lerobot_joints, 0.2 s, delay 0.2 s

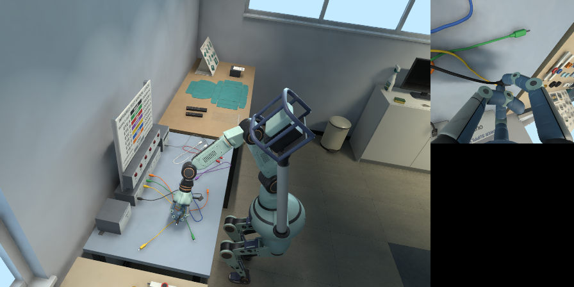R joints -28 11 105 26 40 -74, 413 319 77, 6 46 -89, 12 88 46, 17, tips 0 27 105, 11 2 144, -12 3 144. Torso joints 104. Base. Camera 212 1174 1236, 6 -79 -61, -98 -16 10
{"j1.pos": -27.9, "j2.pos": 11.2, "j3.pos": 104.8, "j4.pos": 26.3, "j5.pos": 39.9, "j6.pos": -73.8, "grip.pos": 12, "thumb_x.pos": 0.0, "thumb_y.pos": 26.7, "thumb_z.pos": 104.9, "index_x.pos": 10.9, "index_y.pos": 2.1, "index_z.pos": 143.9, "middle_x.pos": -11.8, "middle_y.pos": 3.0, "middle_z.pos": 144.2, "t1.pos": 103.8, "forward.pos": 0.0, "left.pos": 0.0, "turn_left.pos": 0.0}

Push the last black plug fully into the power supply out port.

{"j1.pos": -31.6, "j2.pos": 10.1, "j3.pos": 100.9, "j4.pos": 15.9, "j5.pos": 44.0, "j6.pos": -57.3, "grip.pos": 2, "thumb_x.pos": 0.0, "thumb_y.pos": 26.6, "thumb_z.pos": 104.9, "index_x.pos": -1.3, "index_y.pos": 0.5, "index_z.pos": 138.0, "middle_x.pos": 1.8, "middle_y.pos": 0.4, "middle_z.pos": 137.3, "t1.pos": 103.8, "forward.pos": 0.0, "left.pos": 0.0, "turn_left.pos": 0.0}
